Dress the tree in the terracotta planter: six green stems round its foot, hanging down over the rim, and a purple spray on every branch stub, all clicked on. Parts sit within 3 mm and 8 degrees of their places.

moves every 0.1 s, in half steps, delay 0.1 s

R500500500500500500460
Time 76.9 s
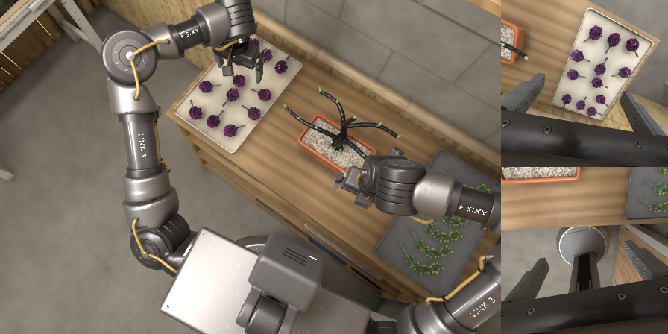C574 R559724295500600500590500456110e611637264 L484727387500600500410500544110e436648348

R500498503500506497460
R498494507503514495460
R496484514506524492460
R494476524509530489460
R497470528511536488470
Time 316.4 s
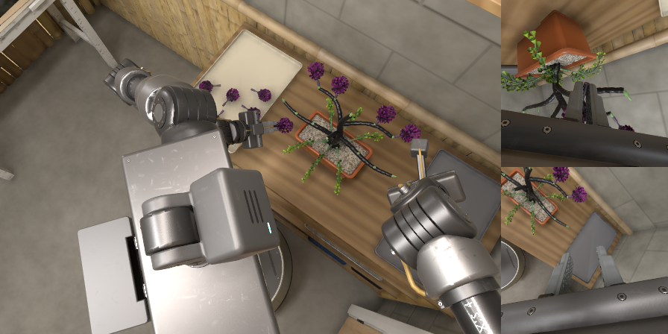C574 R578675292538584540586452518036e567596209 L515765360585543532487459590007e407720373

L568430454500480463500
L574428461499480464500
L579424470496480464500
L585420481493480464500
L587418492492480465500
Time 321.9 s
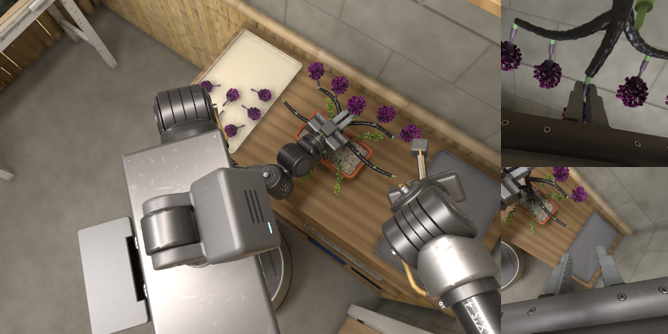C574 R579675292538584540586452518036e567596209 L563727356577500564436500577007e457754325

hold
hold
L496498498
L476496481
L449498461
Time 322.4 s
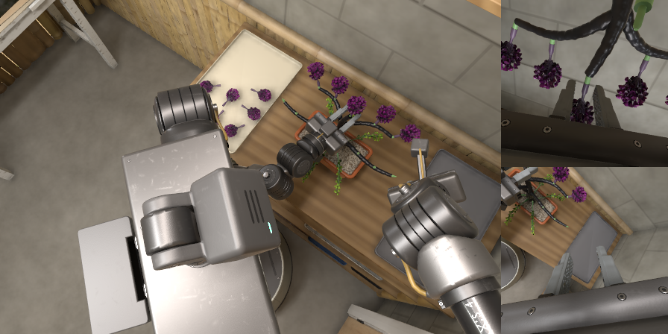C574 R579675292538584540586452518036e567596209 L563727356577500564436500577027e457754325

L422514456505504506500
L406536466509508514500
L402560486512514521500
L406576506512518527500
L413584521512522529500e381446613
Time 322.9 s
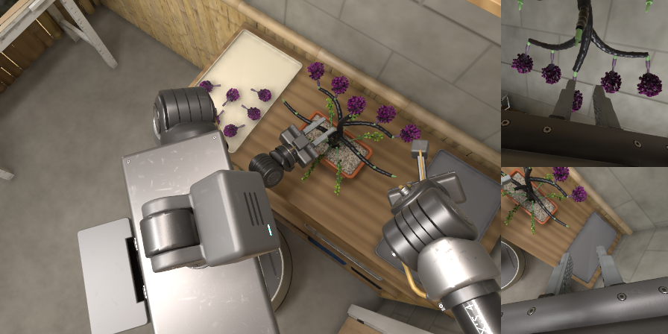C574 R578675292538584540586452518036e567596209 L543734348581504559442489581027e436751323

L419588531509524532500
L426588536507524533500
L434584542504524536500
L439582546502524537500
L444578552500524537500
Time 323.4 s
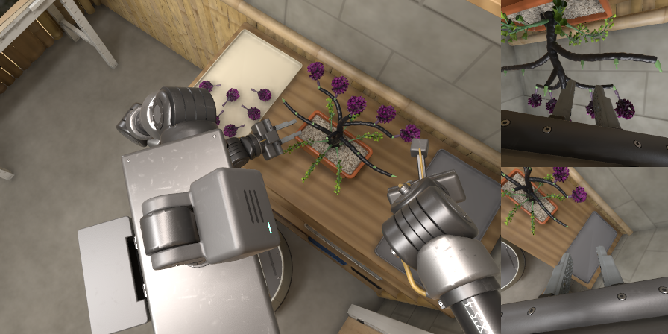C574 R578675292538584540586452518036e567596209 L525755356587524543464471589027e412735352

L451576557498522535500
L455572558497522537500
L461566559496522539500
L463560562496520539500
L467556564496518539500
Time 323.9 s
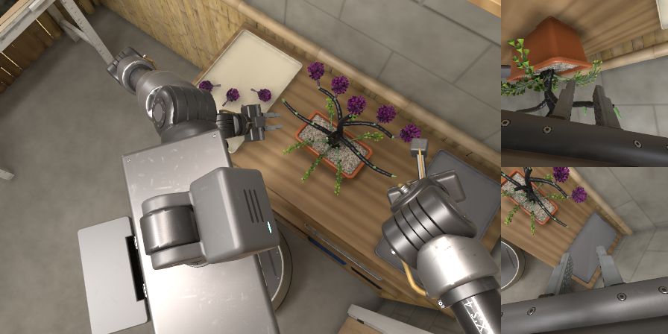C574 R578675292538584540586452518036e567596209 L514772370582551526491466594027e410714383

L467554564496518539500
L469548565495518541500
L470544567496516542500
L471538568499514543500
L470534567499512543500
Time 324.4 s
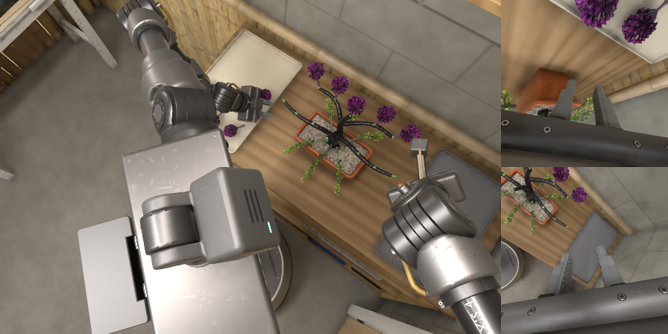C574 R579675292538584540586452518036e567596209 L506784385564576514515470594027e425690406

L470528567501512541500
L469524565502510543500
L466520565506510545500
L466516562508508543500
L465512558509508542500
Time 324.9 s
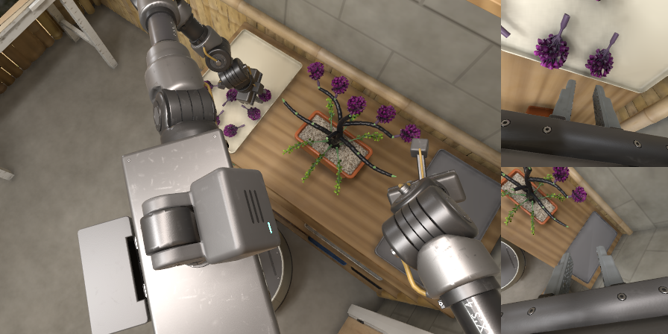C574 R579675292538584540586452518036e567596209 L499790401536593511533476591027e436678413

L466510549511506538500
L469512541511506532500
L473516530511504525500
L484512518507502518500
L492506506
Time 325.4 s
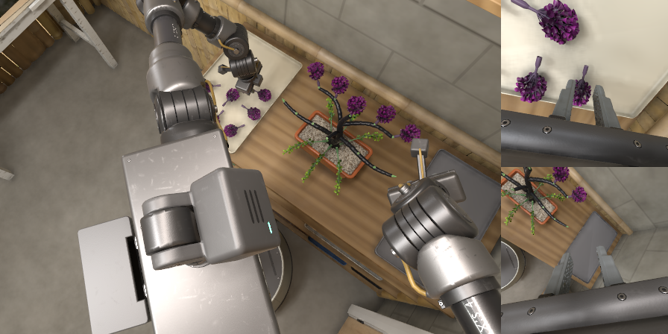C574 R579675292538584540586452518036e567596209 L492793412512598518543478588027e439682413

hold
hold
hold
L501520502
L502540506500502500500
L502550506
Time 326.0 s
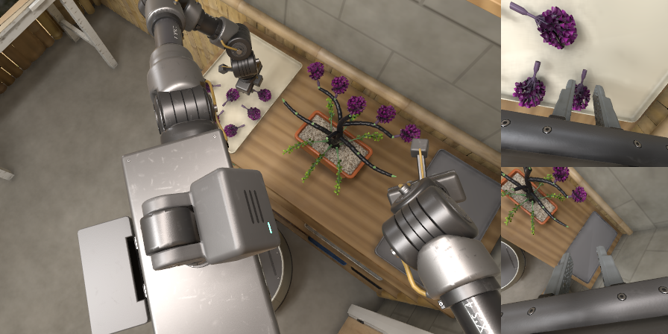C574 R579675292538584540586452518036e567596209 L492794413509598519543479588027e439685413

L502542506
L503532503
L503526503
L503520503
L501518504
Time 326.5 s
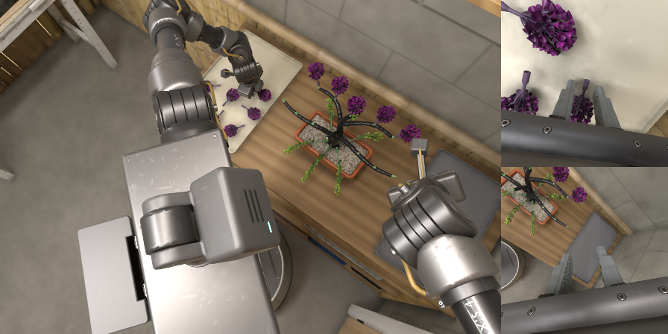C574 R579675292538584540586452518036e567596209 L492804414509598519544479587027e439694410

hold
hold
hold
L500500497499502498473
hold
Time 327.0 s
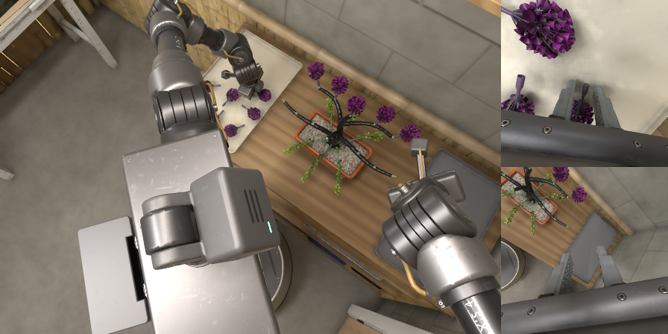C574 R579675292538584540586452518036e567596209 L492807415509598519544479587027e439696409

L500500500500500500500
hold
L500496500
L499476498
L499452496499500498500
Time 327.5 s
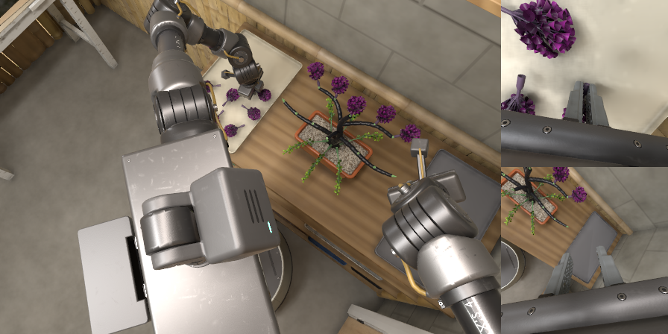C574 R579675292538584540586452518036e567596209 L492806414510598519544479587007e439695409

L497436487489498491500
L494436468480496483500
L495442450474496475500
L502450433473498471500
L510454421475498466500
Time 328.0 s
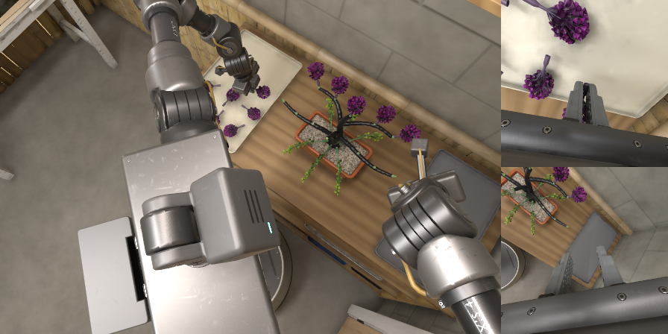C574 R578675292538584540586452518036e567596209 L492792408521597507540485590007e438678414

L518456415475500464500
L525456406479500463500
L533458399482500460500
L542460394489500459500
L548462395492500460500
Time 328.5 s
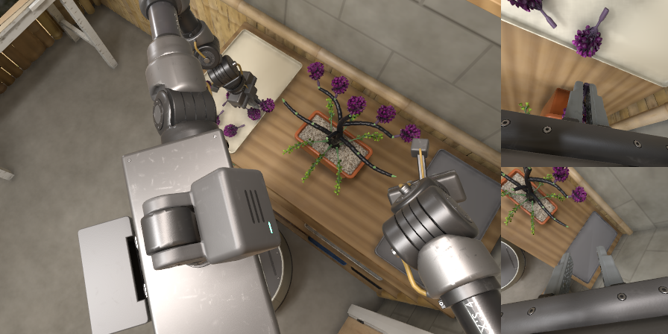C574 R579675292538584540586452518036e567596209 L497782386549587491536489593007e439667416

L555462394496500461500
L559464396499500464500
L566464398503500466500
L570466403504498468500
L575466406504496468500
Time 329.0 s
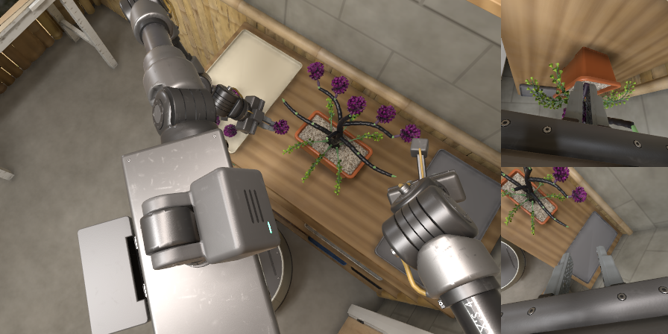C574 R579675292538584540586452518036e567596209 L511773361572569490531480593007e428686409

L576468410507496471500
L580468412508496472500e482642395
L581470416509494474500e498638382
L587470420509492474500
L589470423511492475500
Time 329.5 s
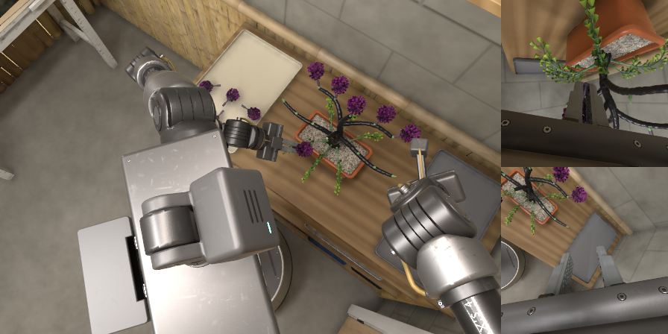C574 R578675292538584539586452518036e567596209 L528766342585552496523469592007e421719386

L593468427509490477500
L594468432510490478500
L598468436509488479500
L600468442509486479500
L603468448507484481500
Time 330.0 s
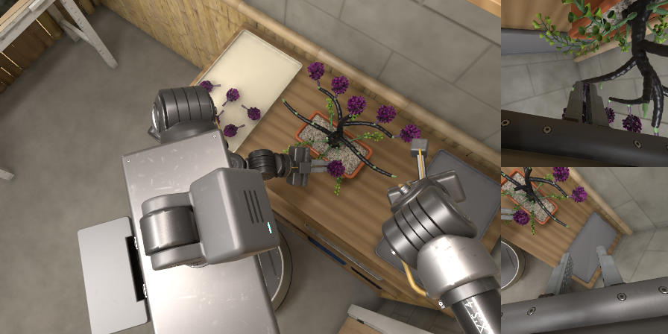C574 R578675292538584539586452518036e567596209 L550759325593535507508459591007e431745352

L605468454507484484500
L607468460506482485500
L608468467504482486500e609516406
L602472475503480487500e608506420
L595474483501482489500e604498431
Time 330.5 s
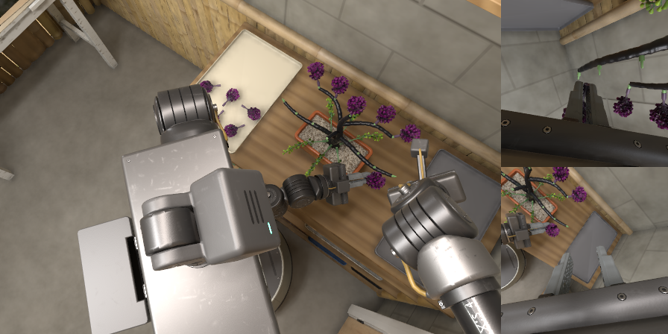C574 R579675292538584540586452518036e567596209 L579751314595519524487454588007e455754323

L583478490499482490500
L570482499499484493500
L555490503496488495500
L542496507497490497500e550492492
L524500506
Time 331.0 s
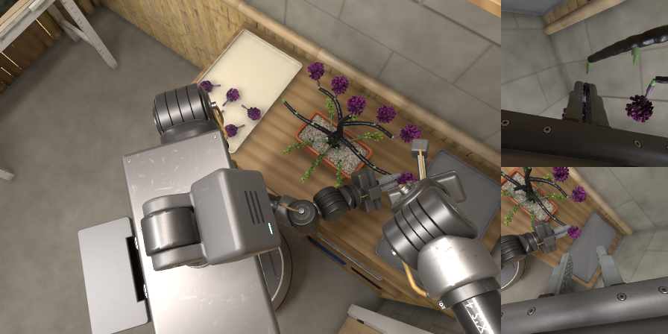C574 R579675292538584540586452518036e567596209 L595747313593514535474456586007e475753310

hold
L500500503
hold
hold
L498502501
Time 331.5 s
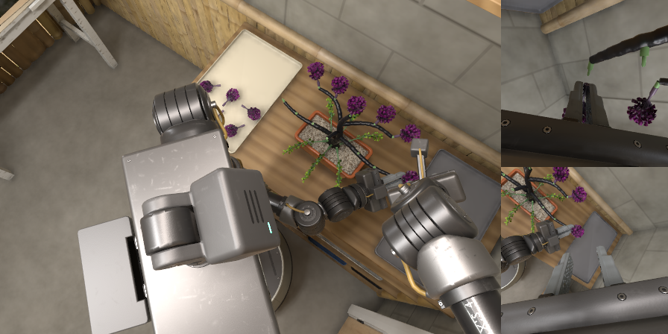C574 R578675292538584540586452518036e567596209 L598747313592513538471456585007e479752310

L498506504497500500500
L498510507
L497512505
L497512505
L495512504
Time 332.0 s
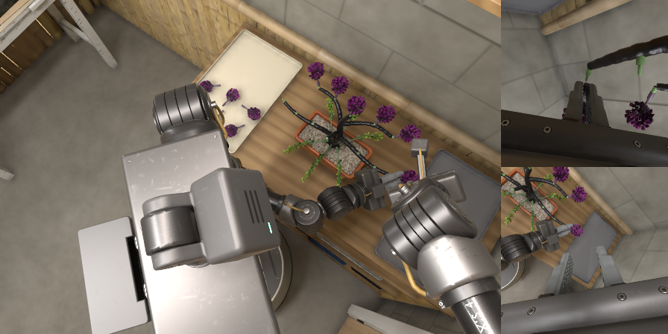C574 R579675292538584540586452518036e567596209 L598749315592514537471457586007e479752311

L495512504
L495512504
L494514508
L494512508
L494514508
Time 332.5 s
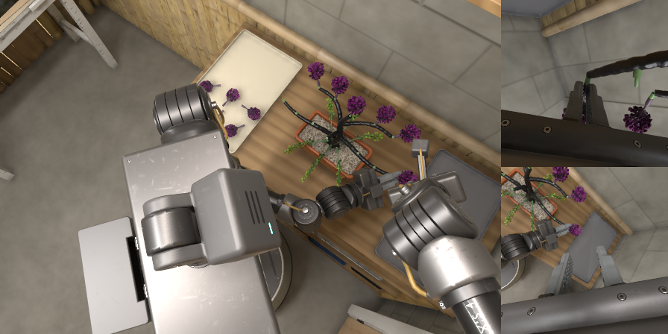C574 R579675292538584540586452518036e567596209 L597751315592513537472457586007e477753312

L492518509
L491522511
L489526512
L500500503498500501500
L500500503498498504500
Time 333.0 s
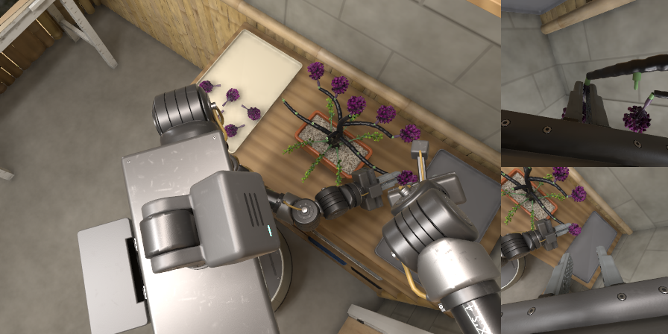C574 R579675291538583540586452518036e567596209 L597751315593511536471458586007e477753314

hold
hold
hold
hold
L497498503500498503500
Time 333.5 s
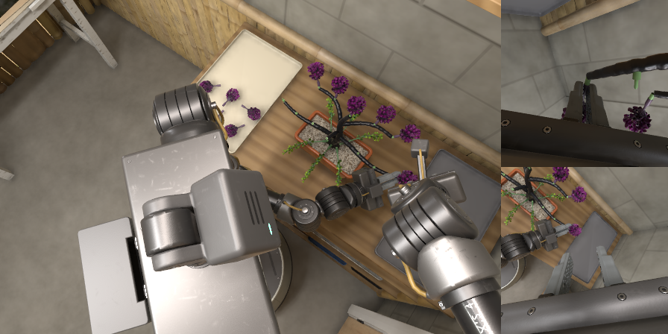C574 R579675292538584540586452518036e567596209 L597751315592512537471458586007e477753313

L498496501
hold
hold
L497498500500500500500
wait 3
L497498500500500500520
hold
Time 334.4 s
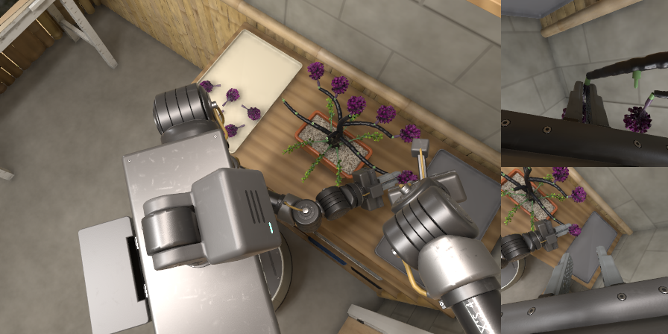C574 R579675292538584540586452518036e567596209 L597751315592514537471457586007e477753312

hold
L500500500
L500500500
L478496490
L449490480
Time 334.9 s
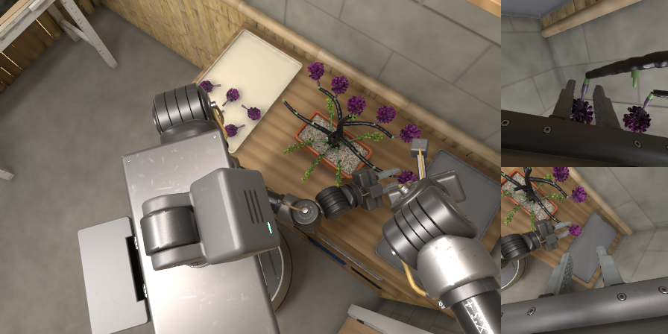C574 R579675292538584540586452518036e567596209 L597751315592513537471457586027e477753312

L421488477507506502500
L410488486517514504500
L412496501525522505500
L419500513529528507500
L424506522529530507500
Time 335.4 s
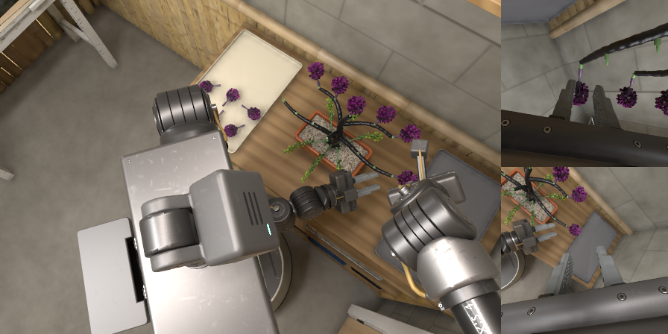C574 R578675292538584540586452518036e567596209 L578749312595513530481447583027e461754316

L425508526529530507500
L425512529529530507500
L426512530529530507500e433464632
L425514534529530507500e440452637
L427516540529530507500
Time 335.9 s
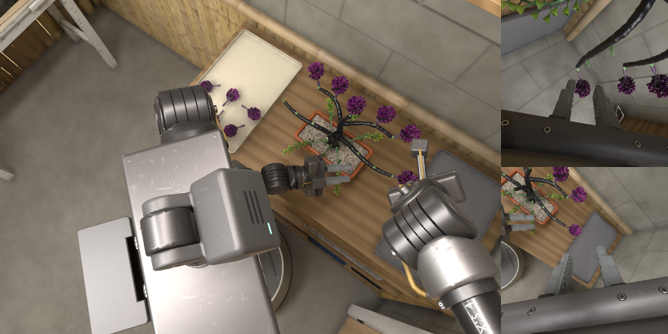C574 R579675292538584540586452518036e567596209 L562751318598514510503429571027e442750344

L425520544529530507500
L428520545528530508500
L426522546528530508500
L426524549528530508500
L424524553529530507500
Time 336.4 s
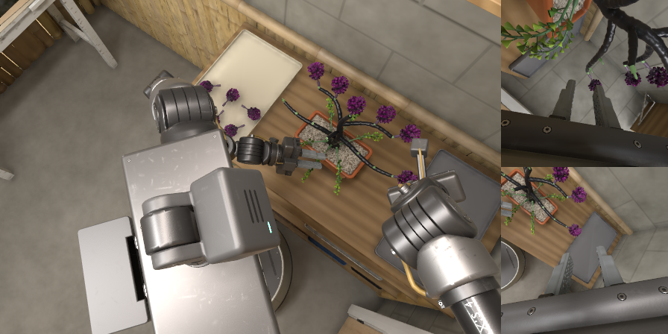C574 R578675292538584540586452518036e567596209 L542756329597521488524415546027e430733376

L425526557528530508500
L425526560528530508500
L426528562528530508500
L426530562528530508500
L426530564529530510500
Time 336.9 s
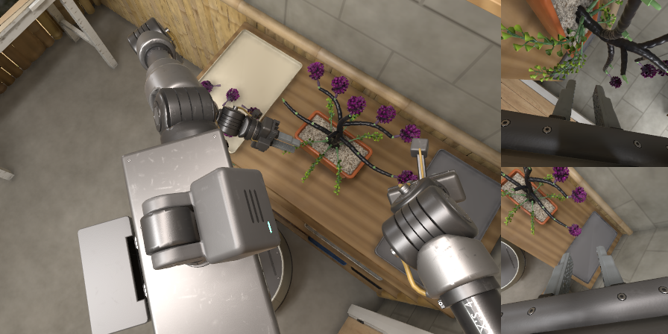C574 R579675292538584540586452518036e567596209 L524762343590532471538409518027e426706399

L426532567529530510500
L426532570529530510500
L428532570526530509500
L428530573526530509500
L429530575527530511500
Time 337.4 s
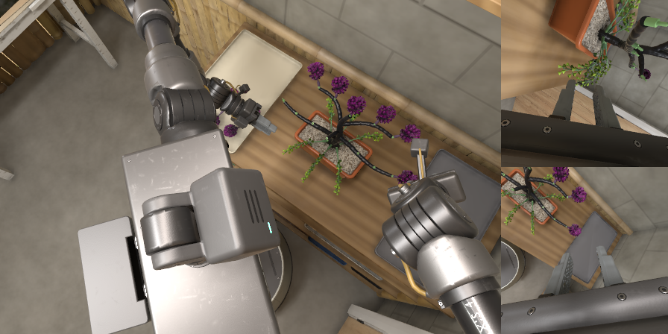C574 R579675292538584540586452518036e567596209 L507770360578547458546412486027e430683410

L428530576529530510500
L431530576529530510500
L431532576529530510500
L432530578529530510500
L432530578529530510500
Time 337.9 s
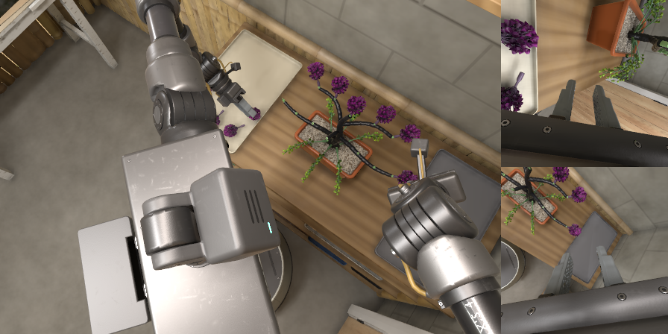C574 R579675292538584540586452518036e567596209 L490777378562563454545423455027e436670415

L435528578529530510500
L436528577529528510500
L438524575529528510500
L439524574529528510500
L441522573530530511500
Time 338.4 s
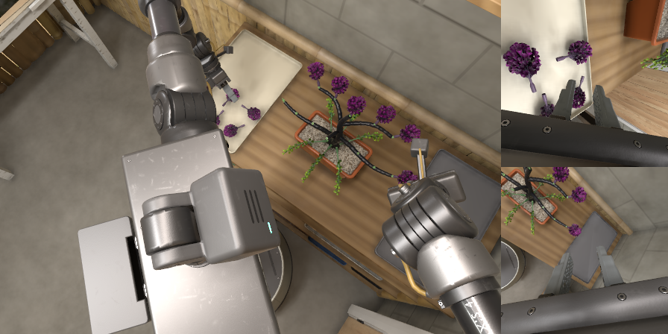C574 R579675292538584540586452518036e567596209 L474784397546578457536440429027e438665416

L443522572530528511500
L447520571529528510500
L449520566530528508500
L452518561529528510500
L457518554529526510500
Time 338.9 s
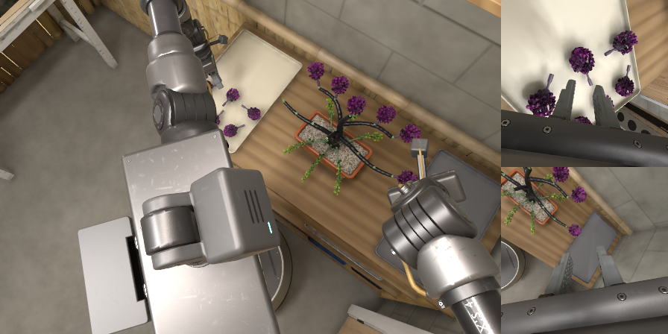C574 R579675292538584540586452518036e567596209 L461789413531590469520462410027e439663416

L469520544524522506500
L477526532519518505500
L486520517511510504500
hold
hold
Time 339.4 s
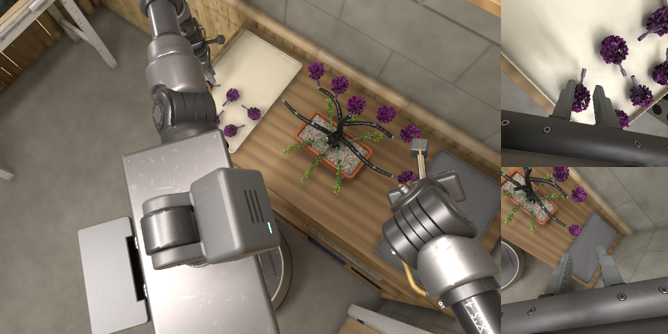C574 R579675292538584540586452518036e567596209 L455793422523595479508477403027e438665416

hold
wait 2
L506520495
L512540493502502499500
L514548491
L512540495
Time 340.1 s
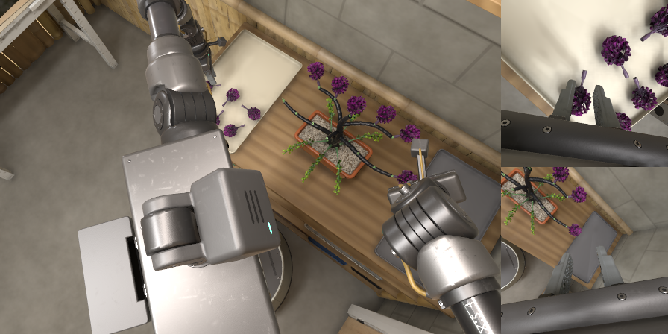C574 R579675292538584540586452518036e567596209 L455796421522595480508477403027e437669415

L508532494
L508526494
L505522493
L505518496
hold
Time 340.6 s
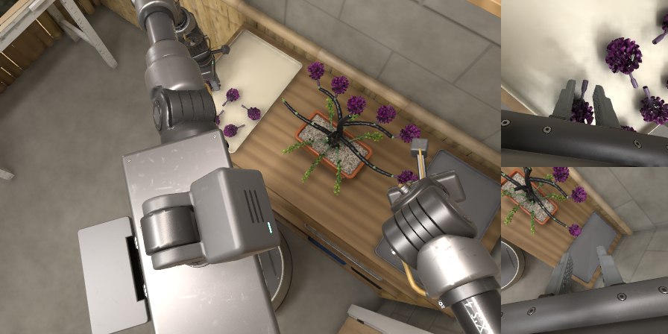C574 R579675292538584540586452518036e567596209 L458805420523595480507478403027e434678413

hold
hold
L500500500501500502473
hold
L500500500500500500500
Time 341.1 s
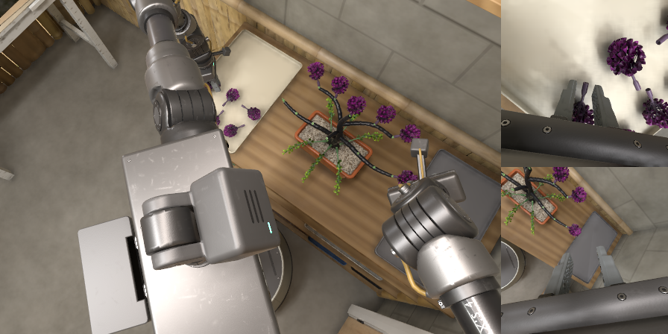C574 R579675292538584540586452518036e567596209 L458806420522596480507478403017e433679413

hold
hold
hold
L499486498
L500462497
L505444488492494499500
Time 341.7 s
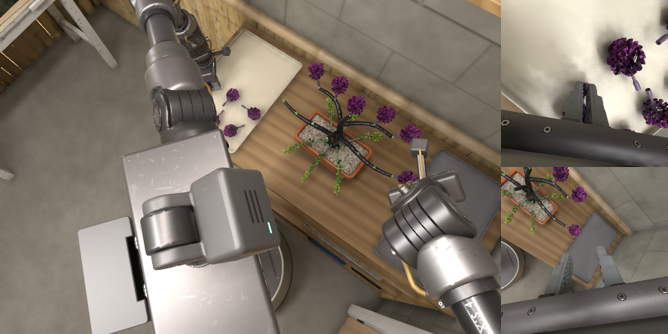C574 R579675292538584540586452518036e567596209 L458806419522595480507478403007e434679413

L514446467482484497500
L523456450473476496500
L528464440469474494500
L530470439466472494500
L532474439466472494500
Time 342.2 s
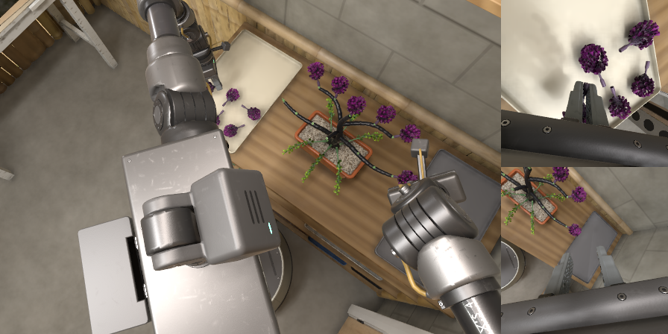C574 R579675292538584540586452518036e567596209 L462795411527591470519464409007e437668415

L537476438466472494500
L540474435466472494500
L541474434466470494500
L543474436468470493500
L547474435468470493500
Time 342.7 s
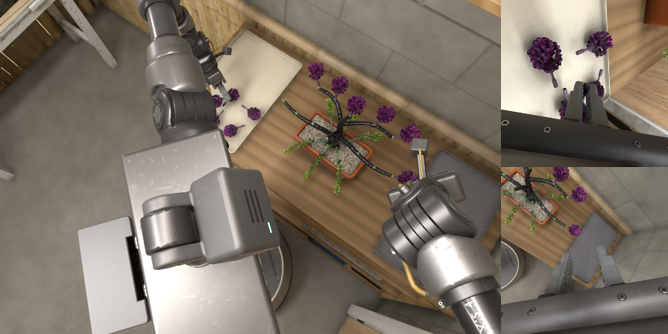C574 R579675292538584540586452518036e567596209 L470788397540579454536440428007e437668415

L549472433468472493500
L550472435468472493500
L551474436468470493500
L554472437469470494500
L557472434469470494500
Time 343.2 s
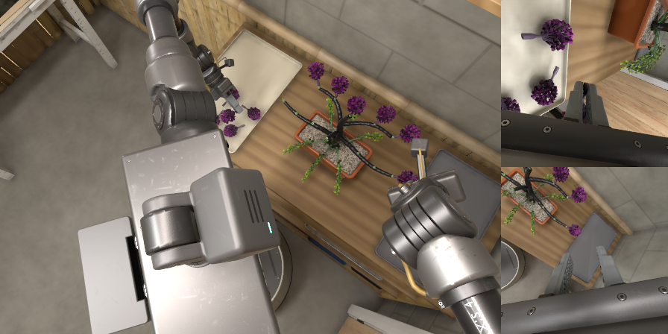C574 R579675292538584540586452518036e567596209 L482782381556564447547423457007e434672414

L558470436468470493500
L561470436468470493500
L561470439468470493500
L564470439469470494500
L564470439469470494500
